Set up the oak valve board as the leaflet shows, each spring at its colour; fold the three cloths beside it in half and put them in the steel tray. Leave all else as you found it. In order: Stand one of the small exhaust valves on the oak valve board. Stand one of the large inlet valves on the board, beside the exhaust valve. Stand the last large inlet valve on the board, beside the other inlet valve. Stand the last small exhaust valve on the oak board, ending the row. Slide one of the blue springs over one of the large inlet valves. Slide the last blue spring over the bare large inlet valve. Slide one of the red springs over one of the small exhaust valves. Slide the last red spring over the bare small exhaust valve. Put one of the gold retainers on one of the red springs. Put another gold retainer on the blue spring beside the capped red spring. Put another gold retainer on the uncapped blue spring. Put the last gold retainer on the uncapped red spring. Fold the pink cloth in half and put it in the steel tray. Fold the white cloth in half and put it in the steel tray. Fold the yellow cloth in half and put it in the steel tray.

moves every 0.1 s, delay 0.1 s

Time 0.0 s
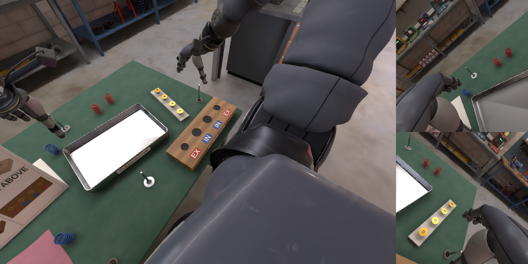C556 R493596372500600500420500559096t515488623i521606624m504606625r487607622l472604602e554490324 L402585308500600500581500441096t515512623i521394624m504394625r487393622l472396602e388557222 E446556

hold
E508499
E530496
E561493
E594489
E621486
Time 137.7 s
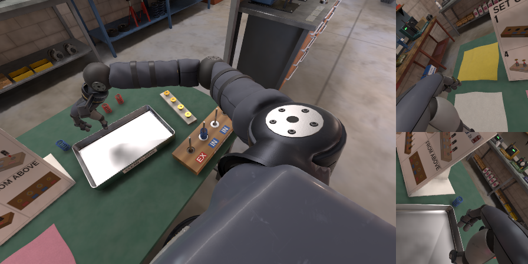C555 R407617332500600500400500497046t516516625i524577625m506577626r490540566l479540559e510575350 L348585171500600500600500491096t515512623i521394624m504394625r487393622l472396602e429544111 E450555

hold
hold
R493501499t499498500i500502500m500502500
R486502498
R478504497i500502500
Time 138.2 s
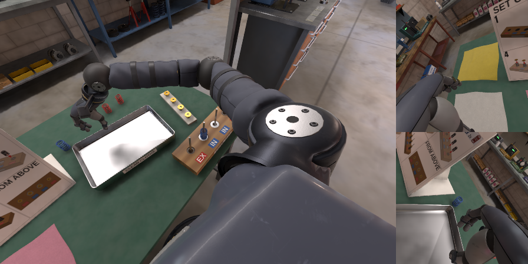C555 R404618331500600500400500497048t515515625i524578625m506578626r490540566l479540559e507576349 L348586171500600500600500491096t515512623i521394624m504394625r487393622l472396602e429544111 E450555

R472505496t500499500
R467506495
R464507495
R463507494
R462506494
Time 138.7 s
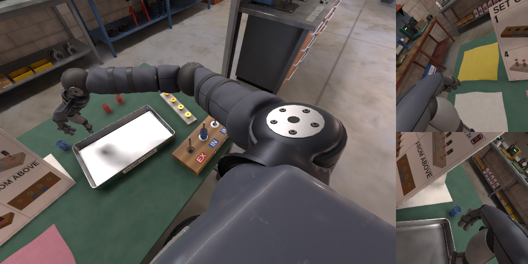C555 R389621329500600499400500496049t515514625i524579625m506579626r490540566l479540559e490577341 L348586171500600500600500491096t515512623i521394624m504394625r487393622l472396602e429544111 E450555

R462506495
R463506495
R468508495
R475511495
R484510497
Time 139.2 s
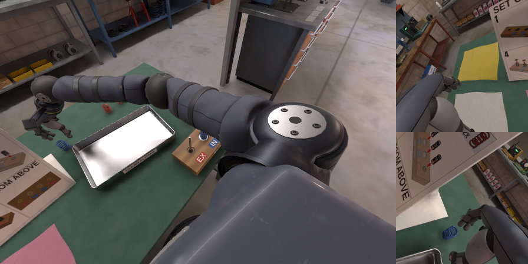C555 R370626326501600499400501496049t515514625i524579625m506579626r490540566l479540559e472575326 L348586171500600500600500491096t515512623i521394624m504394625r487393622l472396602e429544111 E450555

R490507498
R495504499
R499501499501500500500
hold
hold
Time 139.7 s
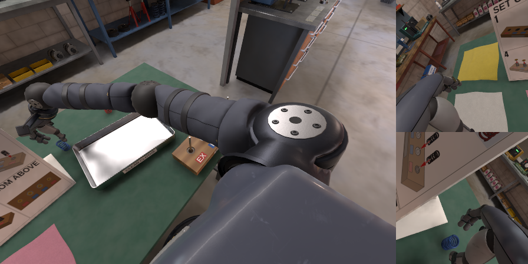C555 R366628325500600500400500496049t515514625i524579625m506579626r490540566l479540559e469575322 L348586171500600500600500491096t515512623i521394624m504394625r487393622l472396602e429544111 E450555

R500503501t500505500i500496500m500496500
R500506501t500504500i500498500m500498500
R501510501t500509499i500496500m500495499r500501498l500500498
R501513501499500501500t500502500i500499500m500498500r499500500l500500501
R500514500t500505499i500496499m500496499r500500499l500499500
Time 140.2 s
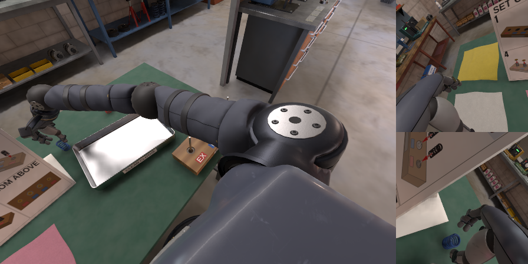C555 R366632326500600500400500497040t515521624i524576626m506575625r490540565l479540558e469577321 L348586171500600500600500491096t515512623i521394624m504394625r487393622l472396602e429544111 E450555

R500512500500500500500t500498500i500499500m501500500r500500501l500500501
R500509500r500500501
R500507499m500501500l500500501
hold
hold
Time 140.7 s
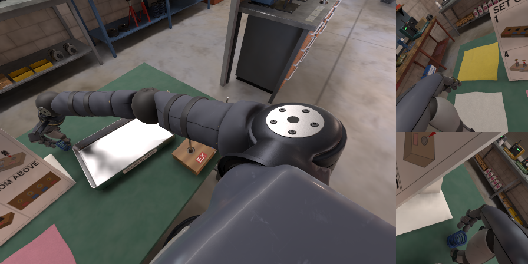C555 R366637325500600500400500496040t515520624i524574625m507574625r490540566l479539560e468579320 L348586171500600500600500491096t515512623i521394624m504394625r487393622l472396602e429544111 E450555

hold
hold
Rt500504500i500495500m500496500
Rt500505500
Ri500495500m500496500
Rt500504500i500495500m500496500
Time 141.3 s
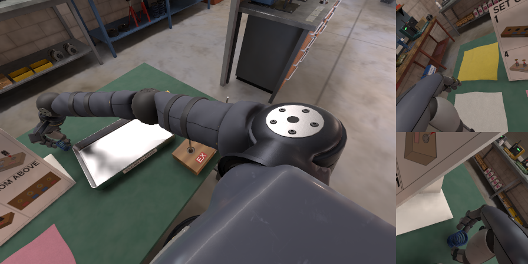C555 R366637325500600500400500496031t515524624i524570625m506570625r490540566l479539560e468579320 L348586171500600500600500491096t515512623i521394624m504394625r487393622l472396602e429544111 E450555

Rt500504500i500495500m500496500
Ri500494500m500496500
Rt500504500i500494500m500496500
Rt500499500i500497500m500496500
Ri500500499m500496500
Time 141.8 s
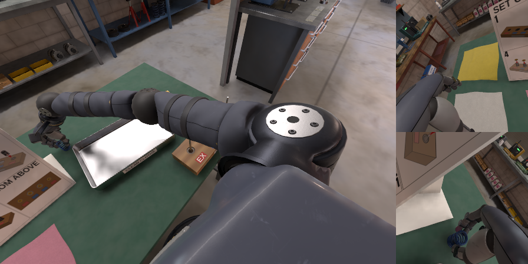C555 R366637326500600500400500497023t515526625i524564626m506565625r490540566l479539560e468579320 L348586171500600500600500491096t515512623i521394624m504394625r487393622l472396602e429544111 E450555

Rm500498500
Rt501507499i499496499m500500499r500500499l500500499
Rt501511498i499494499m500499499r500500497l501500497
Rt500507499i500495500m500500499
Rt500506499m500498500r500500497
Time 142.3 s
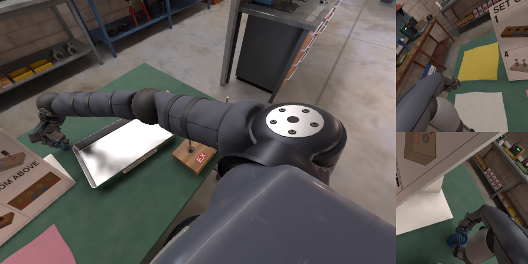C555 R366637326500600500400500497021t515527624i524563626m506564625r490540564l479539557e468579320 L348586171500600500600500491096t515512623i521394624m504394625r487393622l472396602e429544111 E450555

Rt501507499i499495499r500500497l500500498
Ri499494498m500497499l500500498
Rt501508498r500500497l500500498
Rl501501498
Rr500501498l501501498
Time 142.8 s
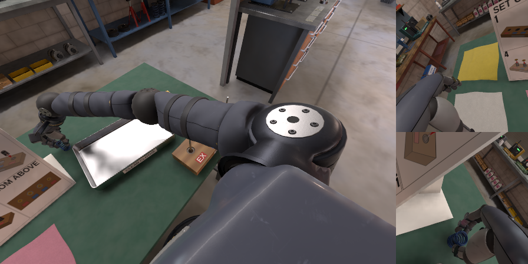C555 R366637326500600500400500497021t515527624i524562626m506564625r490541559l479540553e468579320 L348586171500600500600500491096t515512623i521394624m504394625r487393622l472396602e429544111 E450555

Rr500501498l500501498
Rt502509498
Rr500501498l500501498
hold
Ri498494498l500501499
Rr499501499
Rt502510498m500497499
hold
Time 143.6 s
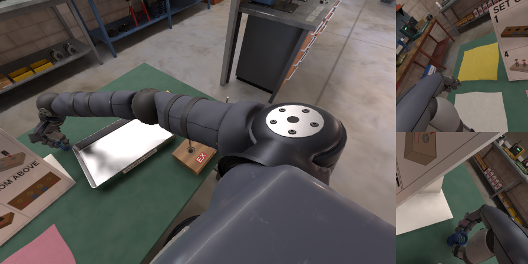C555 R366637325500600500400500496021t515527624i524563625m506564625r490542557l478542551e468579320 L348586171500600500600500491096t515512623i521394624m504394625r487393622l472396602e429544111 E450555

R500499500i499493498r500501499
R501493501
R502484501
R504475502e507488514
R508470503
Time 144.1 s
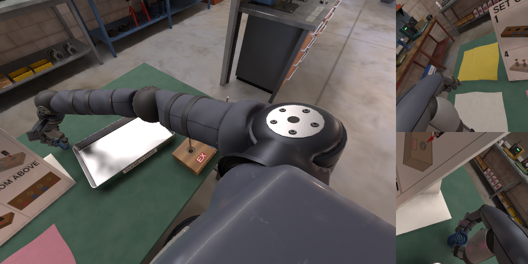C555 R366632326500600500400500496021t515527624i524563626m506563625r490543556l478542551e470577323 L348586171500600500600500491096t515512623i521394624m504394625r487393622l472396602e429544111 E450555

R517471505
R526477507
R535484508
R541490509
R544493509499499500500
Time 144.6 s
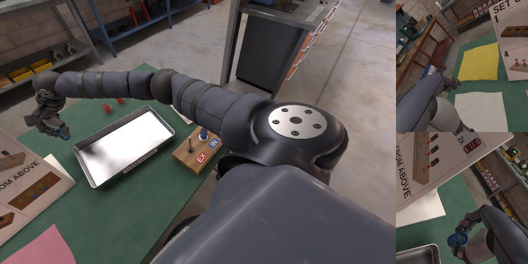C555 R379620329499600500400499497021t515527624i524563626m506563625r490543556l478542551e486575338 L348586171500600500600500491096t515512623i521394624m504394625r487393622l472396602e429544111 E450555

R544493509
R544494509500499499500e541497522
R543493509500499499500
R543493509
R544494509
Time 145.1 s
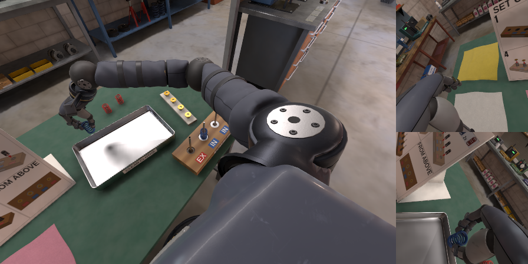C555 R403616334499600501400499495021t515527624i524563626m506563625r490543556l478542551e508575350 L348586171500600500600500491096t515512623i521394624m504394625r487393622l472396602e429544111 E450555

R544494509499499499500
R544493509
R544493510t500510498
R543493510
R543493509500499500500
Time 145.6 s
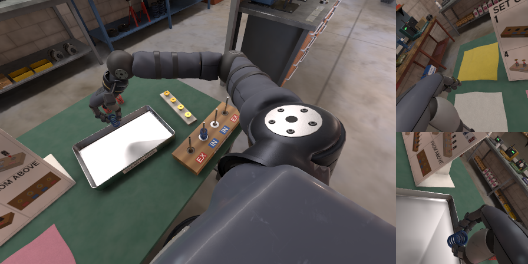C555 R427612339500600500400500495021t515527625i524563625m506563625r490543556l478542551e532572354 L348586171500600500600500491096t515512623i521394624m504394625r487393622l472396602e429544111 E450555

R543493509
R544494509
R543493509499499499500
R543493509
R543493509
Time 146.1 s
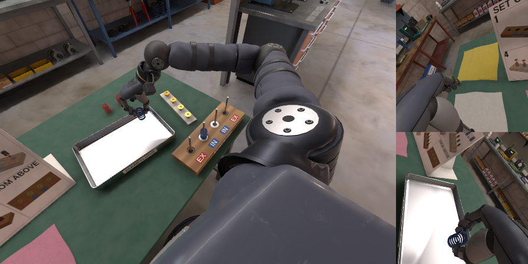C555 R453608344500600500400500493021t514527625i524562625m506564625r490543556l478542551e557565351 L348586171500600500600500491096t515512623i521394624m504394625r487393622l472396602e429544111 E450555

R543493509500499500500t502510498
R543493509
R543493509
R543493509
R543493509
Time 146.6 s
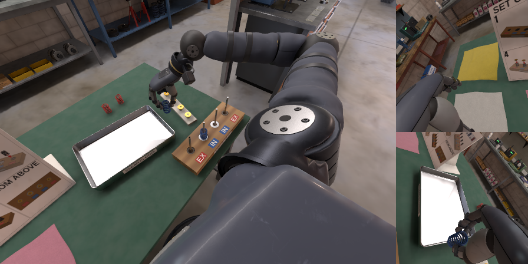C555 R475605349499600500400499492021t515527625i524562625m506564625r490543556l478542551e580554341 L348586171500600500600500491096t515512623i521394624m504394625r487393622l472396602e429544111 E450555

R543493509
R543495506500499500500e530479471
R544496503e529482468
R544497500
R544499497500500500500
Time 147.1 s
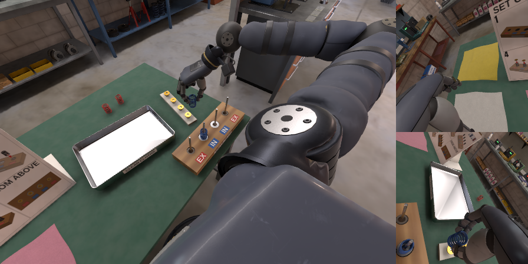C555 R499602352499600501400499491021t515527625i524562625m506564625r490543556l478542551e596542324 L348586171500600500600500491096t515512623i521394624m504394625r487393622l472396602e429544111 E450555

R539500496
R532501496500500500500
R522504497
R513506498
R506504499
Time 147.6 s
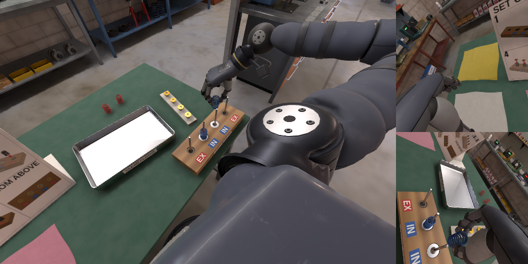C555 R516603350498600501400498492021t515527625i524562625m506564625r490543556l478542551e604537311 L348586172500600500600500491096t515512623i521394624m504394625r487393622l472396602e429544111 E450555

Rt503510498i499492498m500498500
hold
hold
R499503500
R499507500
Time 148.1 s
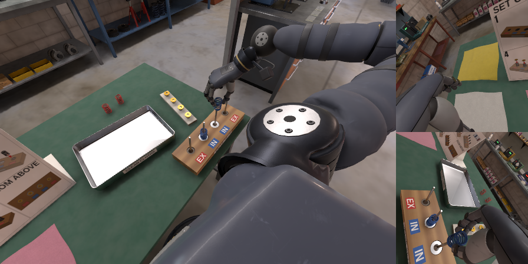C555 R517604350499600501400499491021t516527625i524562626m506564625r490543556l478542551e604537311 L348586171500600500600500491096t515512623i521394624m504394625r487393622l472396602e429544111 E450555

R500511500501500500500
R500514500
R500517500
R500518500
R500519500
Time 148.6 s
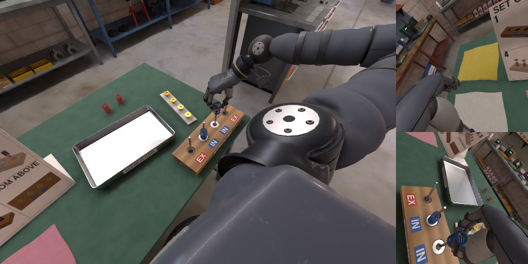C555 R517611350499600501400499491021t516527625i524562626m506564625r490543556l478542551e603538313 L348586171500600500600500491096t515512623i521394624m504394625r487393622l472396602e429544111 E450555

R500519500
R500519500
R500518500
R500516500t501510497
R501514500
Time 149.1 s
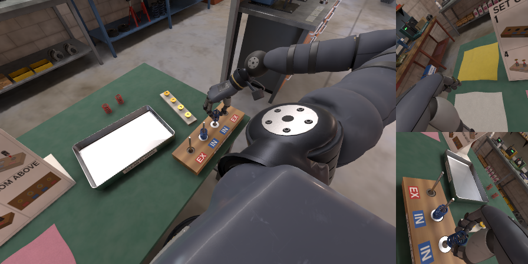C555 R517621350499600502400499491021t516527625i524562626m506564625r490543556l478542551e601540316 L348586171500600500600500491096t515512623i521394624m504394625r487393622l472396602e429544111 E450555

R501510500
R500506499
hold
R500501500
R500500500
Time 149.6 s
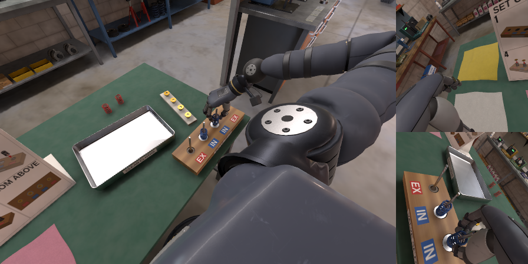C555 R517626350499600502400499491021t515527624i524562626m506564625r490543556l478542551e600540318 L348586171500600500600500491096t515512623i521394624m504394625r487393622l472396602e429544111 E450555

hold
hold
R500501500
R500502500
R500503500
R500504500
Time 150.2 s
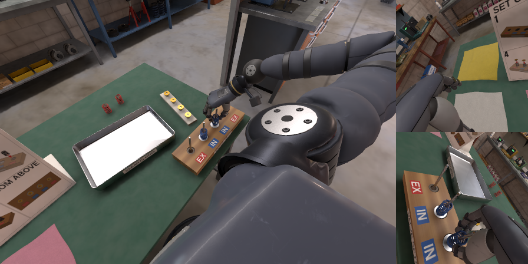C555 R517626350499600502400499491021t515527624i524562626m506564625r490543556l478542551e600540318 L348586171500600500600500491096t515512623i521394624m504394625r487393622l472396602e429544111 E450555

R501504500
R501504500
R500503500
hold
hold
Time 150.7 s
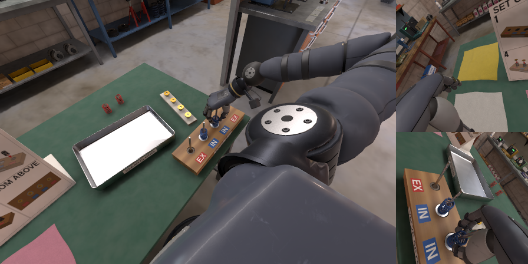C555 R517628350499600502400499492021t515527624i524562626m506564625r490543556l478542551e600541319 L348586171500600500600500491096t515512623i521394624m504394625r487393622l472396602e429544111 E450555

R500500500
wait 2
Rt501505499i499496499m500499499
Rt501500500i500499500m500499500
Rt500498500i500502500m500502500
Rt500497500i500503500m500503500
Rt500497500i500504500m500505500
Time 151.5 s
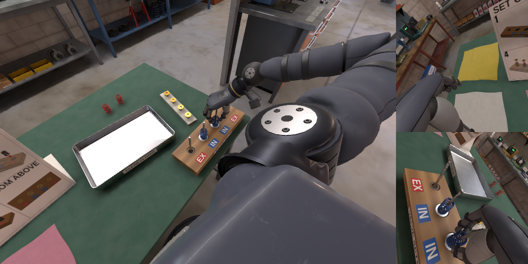C555 R517628350499600502400499492026t515525624i524565626m506566625r490543556l478542551e600541319 L348586171500600500600500491096t515512623i521394624m504394625r487393622l472396602e429544111 E450555

Rt500493500i500510500m500508500r500499502l500499502
Rt500491500i500512500m500511500r500497503l500498504
Rt500494500r500498506l500499503
Rr500499504l501498503
Ri499501499l501498503
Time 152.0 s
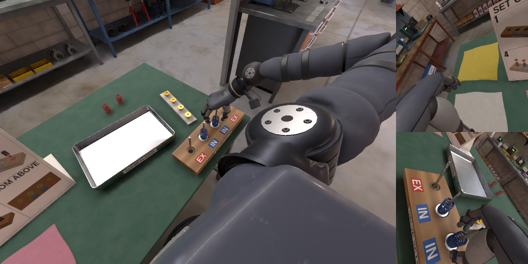C555 R517628350499600502400499491046t515517624i524577626m506578625r490540562l479539556e600541319 L348586171500600500600500491096t515512623i521394624m504394625r487393622l472396602e429544111 E450555

Rr500500502
Rr500500502l500500502
Rr500500502
Rr500500502l501500501
Rr500500502l501500501
Rr500500502l500500501
hold
R500496500l500501501
R500489500
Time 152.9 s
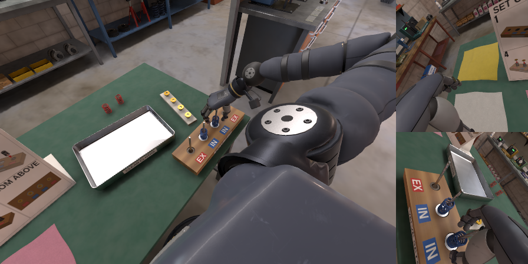C555 R517628350499600502400499491046t515517624i523577625m506578625r490540566l478539559e600541318 L348586171500600500600500491096t515512623i521394624m504394625r487393622l472396602e429544111 E450555

R500479500
R500471499
R499465500
R497462502
R488468507
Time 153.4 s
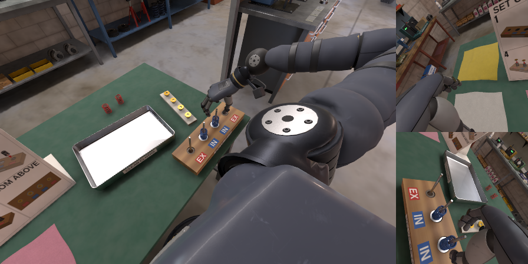C555 R516611350499600502400499492046t515517624i523577625m506578625r490540566l479539560e603538313 L348586171500600500600500491096t515512623i521394624m504394625r487393622l472396602e429544111 E450555

R475480515
R465490520
R460497520499502500500
R459501518500504500500
R459504515500506500500
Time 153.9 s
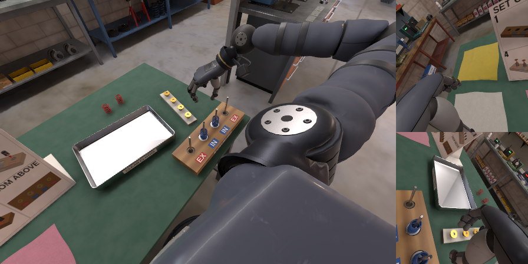C555 R500606358499600501400499493046t515517624i523577625m506578625r490540566l479539560e593544328 L348586171500600500600500491096t515512623i521394624m504394625r487393622l472396602e429544111 E450555

R459506512500507500500
R458507512500507500500
R458508513501507500500
R458508514501507500500
R459507513500507500500
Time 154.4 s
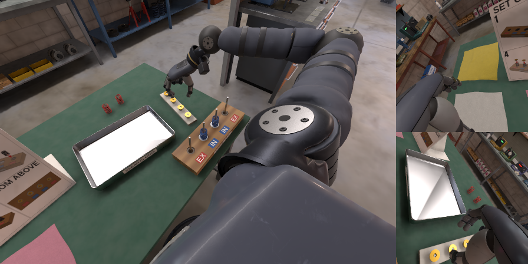C555 R477609366500600501400500506046t515517624i523577625m506578625r490540566l479539560e575557344 L348586171500600500600500491096t515512623i521394624m504394625r487393622l472396602e429544111 E450555

R459507513500507501500e464517518
R459507513501507501500e463513516
R458507513501507500500
R458508513501507500500
R458508513501507500500
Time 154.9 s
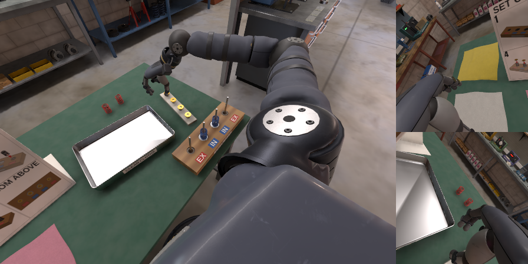C555 R454613373500600500402500519046t515517624i523577625m506578625r490540566l479539560e554565352 L348586171500600500600500491096t515512623i521394624m504394625r487393622l472396602e429544111 E450555

R459507513500507500500
R459507513500507500500
R459507513501507500500
R459507514501507500500
R459508514501507500500
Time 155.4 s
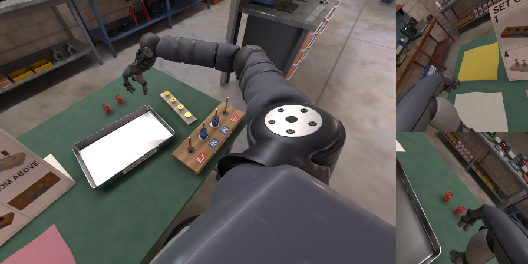C555 R431617380500600500405500532046t515517624i523577625m506578625r490540566l479539560e529571354 L348586171500600500600500491096t515512623i521394624m504394625r487393622l472396602e429544111 E450555

R458508513501507500500
R458507513501507501500e453498493
R459507514501506501500e452498489
R465509513501505500500e455500486
R474514510500504500500
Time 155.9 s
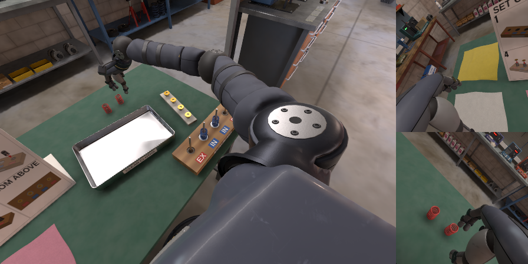C555 R409622387500600499410500544046t515517624i523577625m506578625r490540566l479539560e503572349 L348586171500600500600500491096t515512623i521394624m504394625r487393622l472396602e429544111 E450555

R484516508
R493515505501501501500
R498510503
R500504502
hold
